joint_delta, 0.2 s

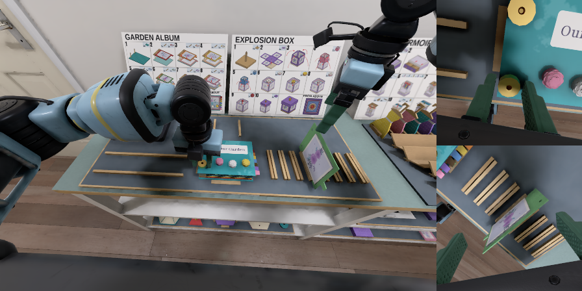R joints 140 46 -86 100 103 -102 -4, 519 -241 214, 0 0 -100, 87 -50 0, 110. L joints 118 25 -83 110 86 -96 79, 455 63 70, 0 0 -100, -9 -100 0, 33. Torso joints 294. Base. Head 3 51. Camera 224 4 439, 63 3 -78, 5 -100 0

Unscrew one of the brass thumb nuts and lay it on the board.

L506501493499505506235500 B500500500
